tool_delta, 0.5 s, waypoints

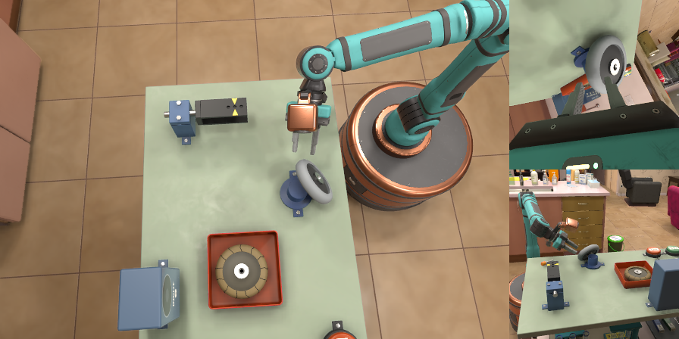R 138 909 329, -7 57 -82, 95 -22 -23, 38. Camera 1996, 0 96 28, 100 0 0

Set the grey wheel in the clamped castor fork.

R500498536494500501500
